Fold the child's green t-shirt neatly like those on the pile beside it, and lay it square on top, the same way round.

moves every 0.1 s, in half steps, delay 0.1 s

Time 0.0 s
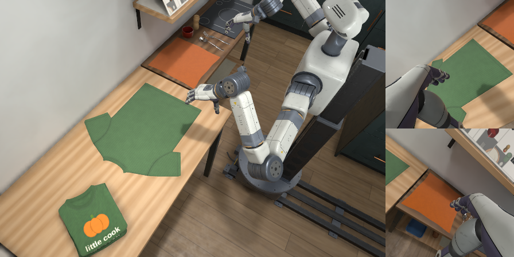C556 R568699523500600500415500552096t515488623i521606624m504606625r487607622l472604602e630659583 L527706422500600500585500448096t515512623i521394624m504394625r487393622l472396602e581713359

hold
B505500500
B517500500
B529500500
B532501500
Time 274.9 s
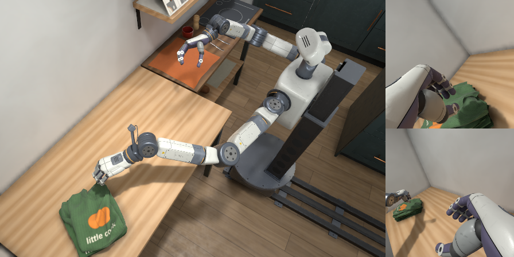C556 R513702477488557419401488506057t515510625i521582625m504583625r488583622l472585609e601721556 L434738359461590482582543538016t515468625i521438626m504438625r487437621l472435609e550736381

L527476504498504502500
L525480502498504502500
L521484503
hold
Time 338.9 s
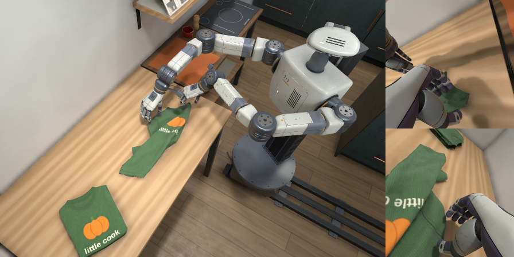C556 R472766450500600500430500428046t515516625i521578625m504577625r488578622l472580609e532720538 L516766477500600500600500494044t515483624i521424625m504424625r487424622l473421609e586716404

R498526502 L498526500500500502500
R500524502 L498524500
R498522500 L498520500
R498518500500502500500 L498518500
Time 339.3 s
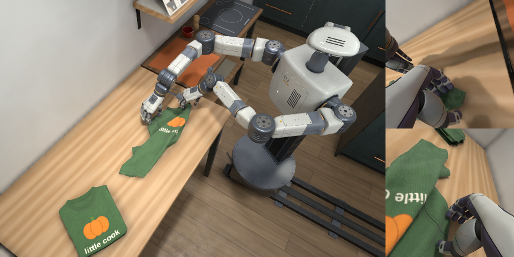C556 R472772451500600500430500428046t515516625i521578625m504577625r488578622l472580609e533723538 L516772477500600500600500494044t515483624i521424625m504424625r487424622l473421609e586719405

R498512500 L498514500
R500506500
hold
hold
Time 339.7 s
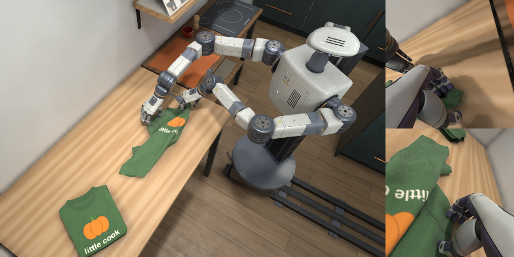C556 R471774451500600500430500429046t515516625i521578625m504577625r488578622l472580609e533723538 L515774477499600500600501494044t515483624i521424625m504424625r487424622l473421609e586720405

hold
R500502500 L500502500
R500508500 L500506500
R500512500 L500512500
R500512500 L500512500
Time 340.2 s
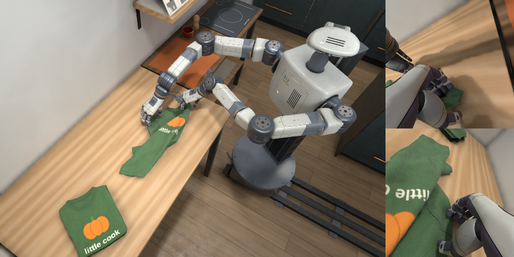C556 R471776451500600500430500429046t515516625i521578625m504577625r488578622l472580609e533724538 L515775477499600500600501494044t515483624i521424625m504424625r487424622l473421609e586721405

R500510500 L500510500
R500512500 L500508500
hold
hold
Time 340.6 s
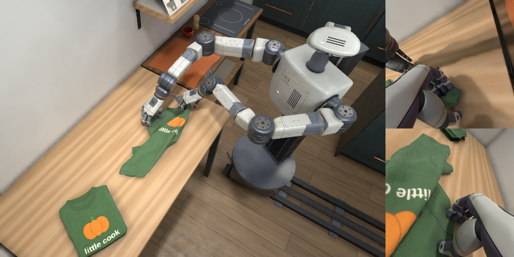C556 R471776451499600500430500429046t515516625i521578625m504577625r488578622l472580609e533724538 L515776477499600500600501494044t515483624i521424625m504424625r487424622l473421609e586722405

R498510502t500500499 L498508500
L498508500502500498500
hold
Rt501500500
Ri499500500 L500508500
hold
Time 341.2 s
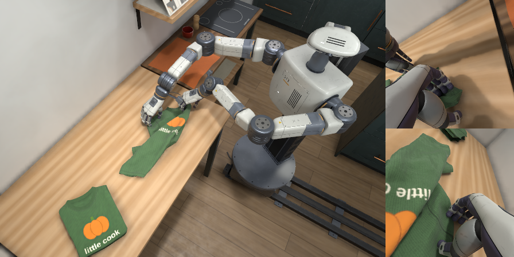C556 R471776451499600500430499429047t515516624i520578625m504577625r488578622l472580609e533724538 L515776477499600500600501494044t515483624i521424625m504424625r487424622l473421609e586722405

Li501500500
Rt501501501
hold
Lm500499501
hold
Rt500505500i501495500m500495500r500495500l500494500 Lt500495500i500505500m500504501r500506500l500504500
hold
Ri500495500m500495500r500495500l500494500 Lt500495500i499505500m500504500r500506500l500504500
Rt500505500i500495500m500495500r500494500l500494500 Lt500496500i499505500m500505500r500506500l500504500
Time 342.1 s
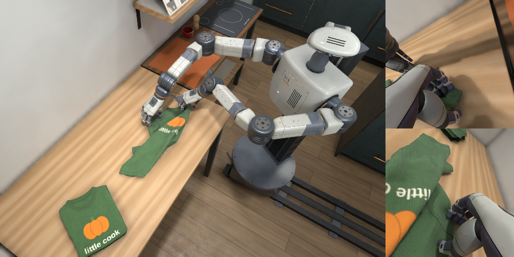C556 R472776451500600500430500429041t515517625i521574625m504573625r488574622l472575609e533724538 L515776477499600500600501494037t515479624i521428625m504426625r487429622l473425609e586722405

Rt500505500i500495500m500495500r500494500l500495500 Lt500496500i500505500r500506500l500504500
Rt500506500i500495500m500495500r500494500l500495500 Lt500496500i500505500m500504501r500506500l500505500
Rt500507500i500495500m500495500r500494500l500495500 Lt500496500i500505500m500504501r500506500l500505500
Ri500495500m500495500r500494500l500495500 Lt500496500i500505500m500504501r500506500l500505500
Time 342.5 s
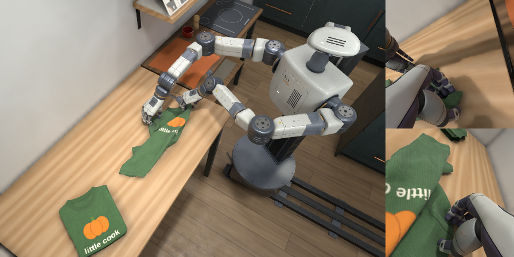C556 R472776451500600500430500429034t515519625i521568625m504567625r488567622l472569609e533724538 L515776477499600500600501494027t515474624i521433625m504430625r487436622l472430609e586722405

Rt500503499i500495500m500495500r500494500l500495500 Lt500496500i500505500m500504500r500506499l500505500
Ri500494500m500495500r500494500l501495500 L500510500t500495500i500506500m500505500r500506499l500505500
Ri500494500m500495500r500494500l501495500 Li500506500m500504500r500506500l500506500
Ri500494500m500495500r500494500l500495500 Lt500495500i500506500m500504501r500505500l500506500
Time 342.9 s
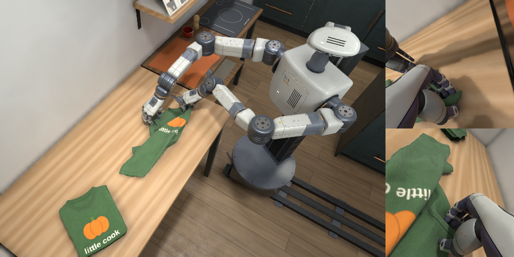C556 R472776451500600500430500429028t515519625i521563626m504562625r488560622l472563609e533724538 L515776477499600500600501494019t515470624i521438626m504435625r487442621l472436609e586722405

Ri500494500m500495500r500494500l500495500 Lt500495500i500507500m500504501r500505500l500506500
Ri500494500m500495500r500494500l500495500 Lt500495500i500507500m500504501r501506500l500506500
Ri500493500m500495500r500494499l500495500 L502508500t500494500i500508499m500505500r501506500l500506500
Ri500493499m500495500r500494499l500495500 Lt500494500i500509498m500505500l501506500
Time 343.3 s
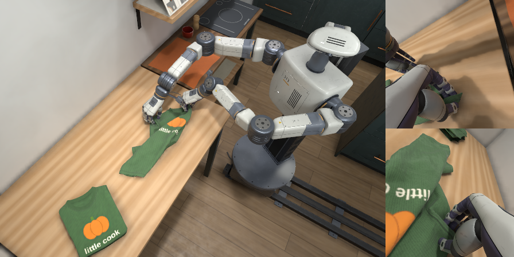C556 R471776451499600500430499429020t515520624i521555626m504555625r488552622l472556609e533724538 L515776477499600501600501494008t515466625i521445627m504439625r487449622l472444610e586722405

R500512500i500492498m500495500l500495500 Lt500492499m500505500l501506500
Rm500495500l500495500 Lt500496499i500504499m500505500
Rt501509499m500499499 Lt501488497i499507498m500501500r500502499
R498510502t502521496i499492497m500497498 Lt502477492i498513495m500504498
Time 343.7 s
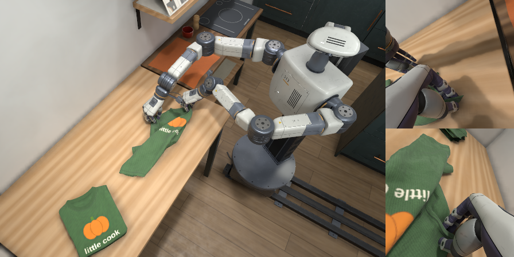C556 R472776451499600500430500429012t514521624i521548625m504549625r488547621l472550609e533724538 L515776477499600500600501494005t515466626i522448626m504444626r488451623l472450610e586722405

Rt503532491i498487494m500495496 Lt503467486i497519492m501506497
Rt503532489i498486493m501493496 Lt504464484i497521491m501507497
Rt503528490i498486493m501493497
Rt503528490m501493498 Lm500507497
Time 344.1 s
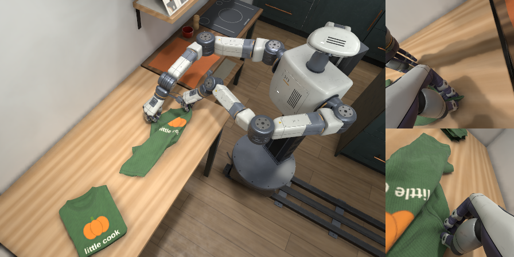C556 R472776451500600500430500429001t515530623i521546624m505547623r488547621l472549609e533724538 L515776477499600500600501494002t516464626i523448626m505445625r487450623l472450610e586722405

hold
Rt503529489m500492497 L500510500
Lt503464484
R498510498
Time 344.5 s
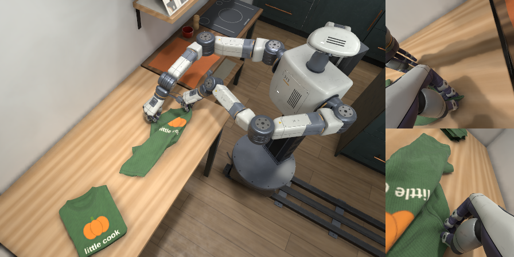C556 R472776451500600500430500429000t515531624i520546624m504545625r488547621l472549609e533724538 L515776477499600501600501494002t516464626i523448626m504445625r487450623l472450610e586722405

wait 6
L498508500
hold
Li496521490
L500510502
hold
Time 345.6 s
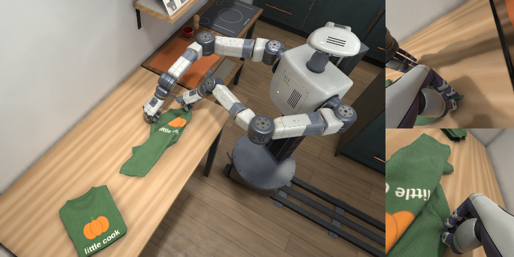C556 R472776451499600500430500429000t515531624i520546624m504545625r488547621l472549609e533724538 L515776477499600501600501494002t515462626i522446627m504445625r487450623l472450610e586722405

L500510500i497523490
hold
hold
hold
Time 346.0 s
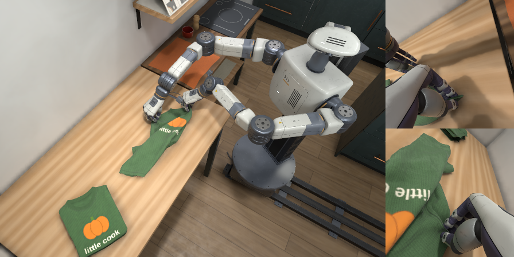C556 R472776451499600500430500429000t515531624i520546624m504545625r488547621l472549609e533724538 L515776477499600501600501494002t515462626i521447627m504445625r487450623l472450610e586722405

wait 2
R494498503 L500498498500500500500
R493486505498500502500 L501486496
R493476507t503529489 L501474496500500502500
R495468509496502503500 L504466497501502504500
R495462509 L505462495501502504500
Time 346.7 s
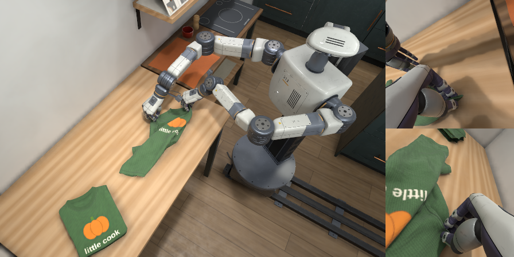C556 R471774452499600500430499429000t515531624i520547624m504545625r488547621l472549609e533723539 L515774476499600501600501494002t515462626i521446627m504445625r487450623l472450610e586721404

R495462509498502502500t503529488 L505460493501502504500
R495462509499502504500 L503460493501502504500
R494460511497504505500 L503456495501502504500
R494456513497504505500e502492510 L503454495501502504500e502472488
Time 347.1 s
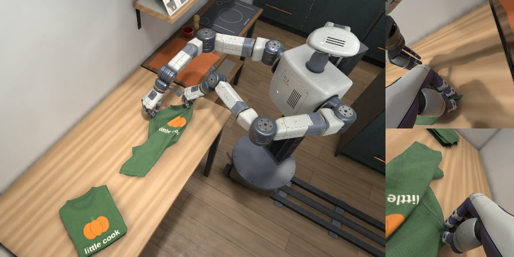C556 R470766453497600498429496430000t515532624i520547624m504545625r488547621l472549609e533721541 L516765475495600501600505492002t515462626i521446627m504445625r487449623l472450610e586717401

R494454513497502505500e504484513 L503452493501502506500e504470489
R496454515496502503500 L503450493501502506500
R494450515496502503500 L503450493501502506500
R495450517497504505500 L503446495501502506500
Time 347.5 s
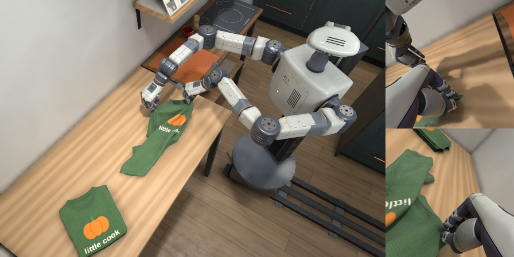C556 R469757456494600496427492432000t515532624i520547625m504545625r488547621l472549609e534717544 L516755474492600502599509491002t515462626i521446627m504445625r487449623l472450610e587712398

R497448517497504505500 L503444495501502506500e507452491
R497444519497504505500 L503440495501504506500e510440488
R497444521497502505500 L503440495501504506500e511448490
R496442523497502505500 L503438495501502506500e511454492
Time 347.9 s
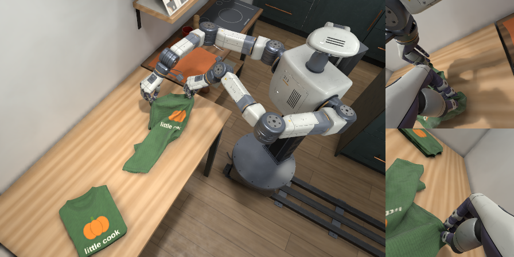C556 R468744460490599493426488434000t515532624i520547625m504545625r488547621l472549609e536713548 L517742473487599503598514488002t515462626i521446627m504445625r487449623l472450610e589701395

R498444523497504505500 L503438495501502506500r501507497e513448494
R498440525497504505500 L504436497501502506500e515448493
R500440526497504505500 L506438497499502506500e513456496
R500438526495504505500 L504436499501502506500e518446499
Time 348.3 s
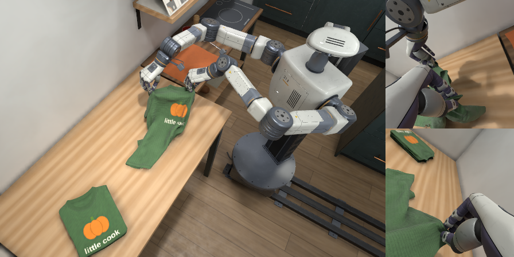C556 R467732465487599491425484436000t515532624i520547625m504545625r488547621l472549609e537710551 L517729472482598504597518487002t515462626i521446627m504445625r486450623l472451610e592691394

R500440526495504505500 L504434499501504506500e520446499
R501440528497504505500 L504432499501504508500e518454499
R503440530497502505500 L504434501501502508500e518456501
R503440532497502507500 L504434501501502508500e523448504
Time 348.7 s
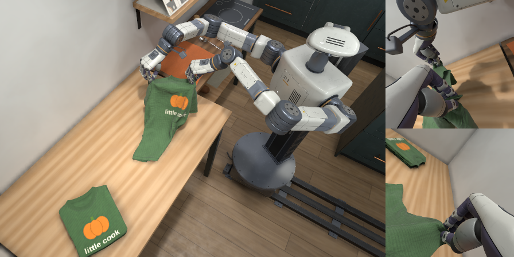C556 R468720470483598488423480439000t516532624i520547625m504545625r488547621l472549609e539706555 L518716472478597505596523484002t515462626i521446627m504445625r486450623l472451610e595681394

R504438534497504507500 L504434501501502506500e521454505
R506438534497504505500 L504434501501502506500e521460505
R505440532495504505500 L504436501501502508500e524454508
R506442534495504505500 L507436503501502508500e524458508
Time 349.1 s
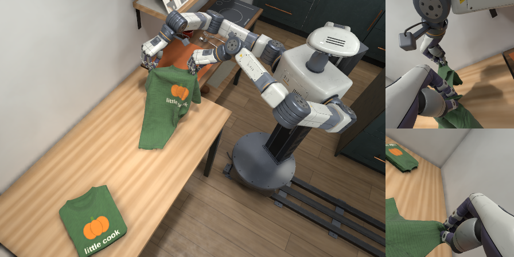C556 R469707477479597486423475441000t517532624i520547625m504544625r488547621l472549609e541703558 L518703473473596507594527482002t515462626i521446627m504445625r486450623l473451610e600672395

R508442533497504505500 L507438505501502508500e520466509
R508444535497504505500 L507440505501502506500e520466511
R508446535497504505500 L505440505501502506500e524462512
R510448535497504505500 L505440507501502506500e520466513
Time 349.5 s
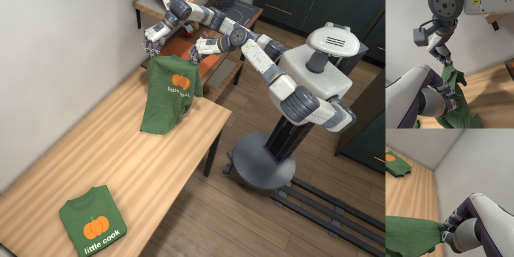C556 R471695483476596484422471444000t517533624i520547625m504544625r488547621l472549609e543700561 L519690474469595508593532480002t515462626i521446627m504445625r486449624l473451610e604664397

R510448535497504505500 L507442507499502508500e516474511
R510450533497502505500 L505444507499502508500e518472513
R510452533497502505500 L505446507501502506500e523468516
R512454533497504505500 L505448507501500506500e521472517
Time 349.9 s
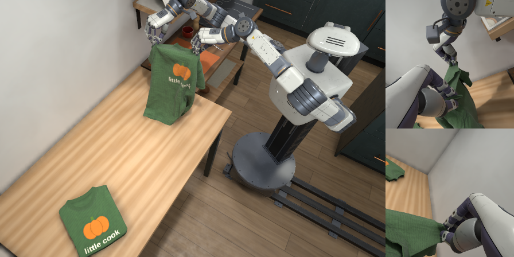C556 R473684490472594482422467447000t517533624i520547625m504544624r488547621l472549609e545698563 L520678476464593510590537478002t515462626i521446627m504445625r486449624l473451610e608659399

R512454533499504504500 L505448507501500506500e514482514
R509458531499504504500 L505452505501500506500e510488512
R509460529497502505500 L505452505501502506500e510488512
R509462529497502505500 L505456505e515482516
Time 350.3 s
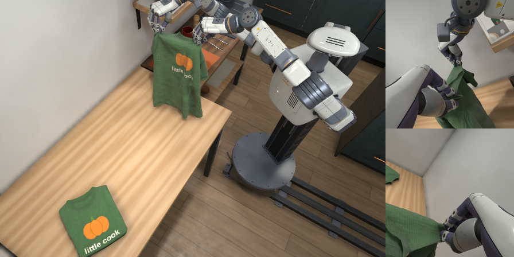C556 R476674496469593480422463449000t517533624i521548625m504544624r488547621l472549609e547696564 L521668478461591511589540477002t515462626i521446627m504445625r486449624l473451610e610656402

R509462529499504504500 L505456505499500506500e519476517
R509464527498504502500 L505460505501500506500e517478515
R508468525498502502500 L503462504501500504500
R508470523498502502500 L500464502501500504500
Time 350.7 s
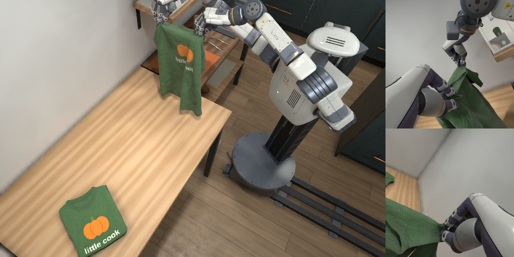C556 R478666501467592479422461452000t517533624i521548625m504543624r488547621l472549609e548693565 L522660479458590512587544476002t515462626i521446627m504445625r486449624l473451610e613652405

R506474523499502504500 L503466504
R506476521 L503468504501500504500
R505478519498502502500 L502472502
R502486512 L502482500499498504500
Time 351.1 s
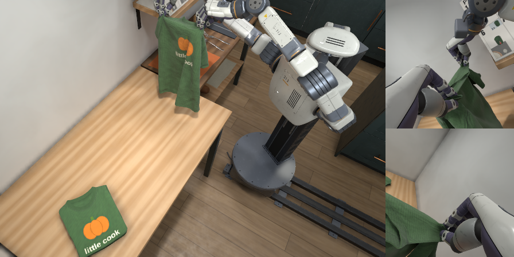C556 R480661505465591478422458453000t518533623i521548625m504543624r488547621l472549609e548692565 L522654481457589513586545475002t515462626i521446627m504445625r486449624l473451610e613652407

hold
hold
L499500494500498500500
hold
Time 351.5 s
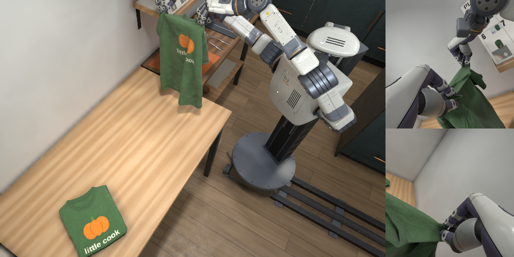C556 R481659506464591478422458454000t518533623i521548625m504543624r488547621l472549609e549692565 L523652481455588513585547474002t515462626i521446627m504445625r486449624l473451610e614651408

hold
hold
hold
hold
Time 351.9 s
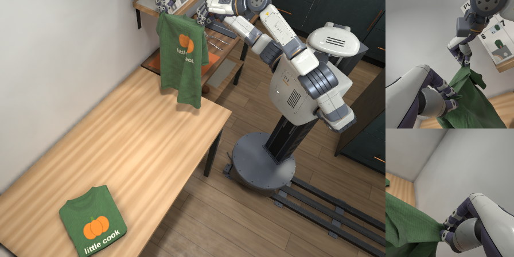C556 R481659506464591478422458454000t518533623i521548625m504543624r488547621l472549609e549692565 L523652481455589514585547474002t515462626i521446627m504445625r486449624l473451610e614651408

hold
L499498494
hold
hold
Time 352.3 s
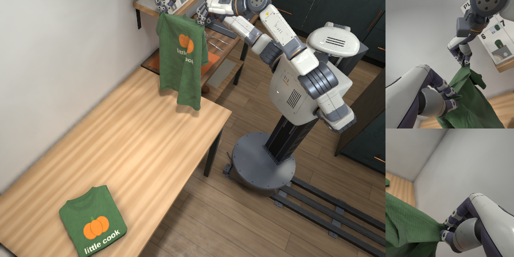C556 R481659506464591478422458454000t518533623i521548625m504543624r488547621l472549609e549692565 L523652481455589514585547474002t515462626i521446627m504445625r486449624l473451610e614651408

hold
hold
hold
hold
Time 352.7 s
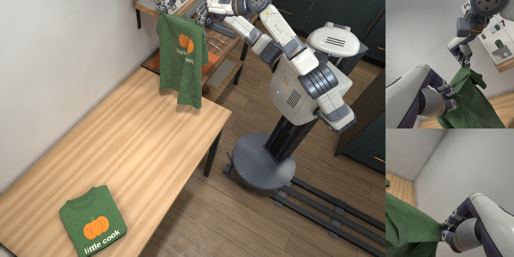C556 R481659506464591478422458454000t518533623i521548625m504543624r488547621l472549609e549692565 L523652481455589514585547474002t515462626i521446627m504445625r486449624l473451610e614651408

hold
hold
hold
hold
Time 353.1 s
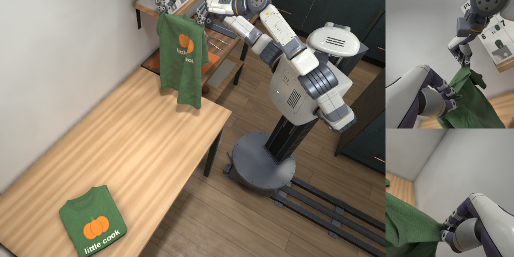C556 R481659506464591478422458454000t518533623i521548625m504543624r488547621l472549609e549692565 L523652481456589514585547474002t515462626i521446627m504445625r486449624l473451610e614651408

hold
R501514504 L504510497
R505524507 L508520501500496498500
R508532509502502500500 L511528502
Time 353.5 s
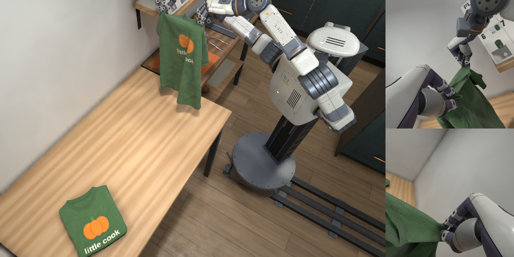C556 R481660506464591478422458454000t518533623i521548625m504543624r488547621l472549609e549692566 L523653481455589514585547474002t515462626i521446627m504445625r486449624l473451610e614651408

R510534509 L511530502
R509536507 L510532498e510494488
R507536505 L510532496500496500500
R504538501 L509536494
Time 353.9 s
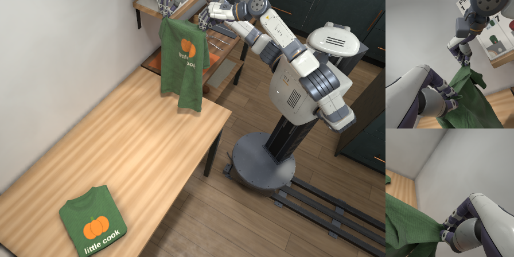C556 R484666507464591478422458454000t518533623i521548625m504543624r488547621l472549609e551696570 L525659483456589513585546475002t515462626i521446627m504445625r486449624l473451610e615651405

R502538500 L507536493498496498500
R499540494 L502538486
R494542489500502500500 L497538480500496498500
R491544481 L494542475
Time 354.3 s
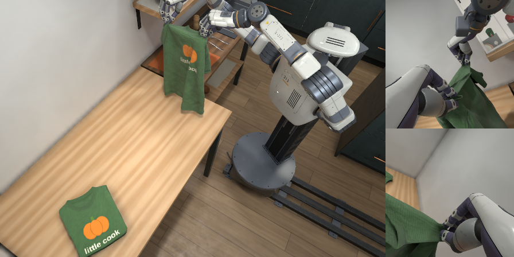C556 R485674506464591478422458454000t518533623i521548625m504543624r488547621l472549609e553701574 L526668481457589512586545476002t515462626i521446627m504445625r486449624l473451610e615652401

R486544478 L489540469500496498500
R483544472 L486540464e498508478
R481544471 L484542462500496498500e498508476
R478546467502502500500 L483544458500496498500
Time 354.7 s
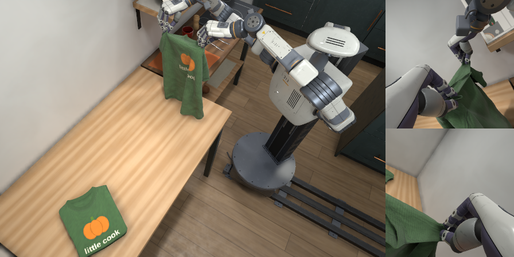C556 R483682501464591478421458455000t518533623i521548625m504543624r488547621l472549609e553703574 L524676476458590512587544476002t515462626i521446627m504445625r486449624l473451610e614654396

R478546463 L481544457498496498500
R477548461 L478546455498496498500
R478546463 L478544455500496498500
R478546463 L480546455500496498500
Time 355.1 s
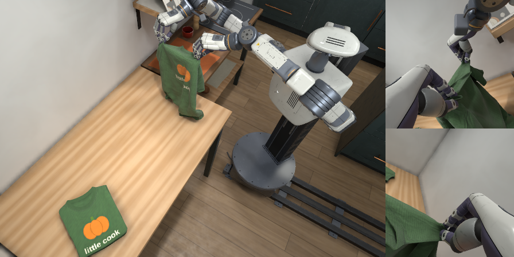C556 R479690493464591479421458455000t518533623i521548625m504543624r488547621l472549609e551705572 L520685468459590511588543477002t515462626i521446627m504445625r486449624l473451610e612658391

R478548463 L482544454500496498500e498516476
R477548461500502500500e487502486 L482546454e498514478
R477548461 L480546455498496498500
R477546461m501496497 L480548453497494496500
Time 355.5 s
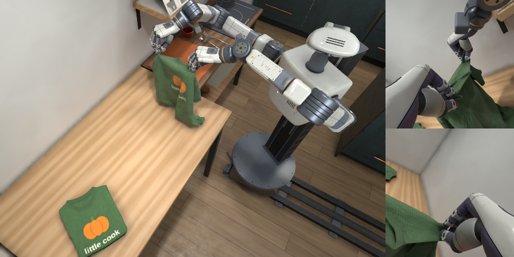C556 R475699485464591479420459456000t518533623i521548625m504543624r488547621l472549609e548705569 L516694460460591511588542478002t515462626i521446627m504445625r486449624l473451610e612662386

R477548461502502502500 L480548453
R478548463 L480548453500496498500
R477550461 L480548453500496498500
R477550461500502500500 L480548451500494498500
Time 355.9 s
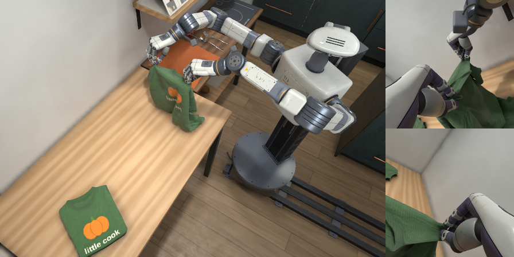C556 R472707478463591480420458456000t518534623i521548625m505543624r488547621l472549609e546706566 L513702453461592510589540479002t515462626i521446627m504445625r486448624l473451610e610666382

R477548461 L480548453e497520482
R478550463 L480548453498496498500
R477550461502502500500 L482550452497496496500
R477550461 L480550451
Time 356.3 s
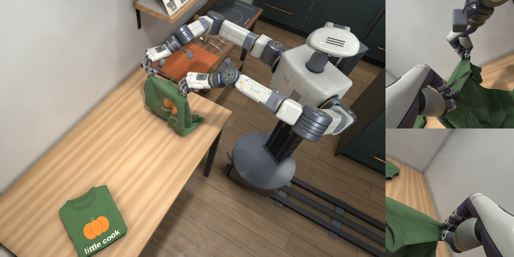C556 R468716470464591480420458457000t518534623i521548625m505543624r488547621l472549609e542709560 L509712444462592509590539480002t515462626i521446627m504445625r486448624l473451610e609670378

R475550462 L480550451500494498500
R476550464 L480550451500494498500
R478550463500502502500 L480550453e495524485
R478550463 L480550453498496498500
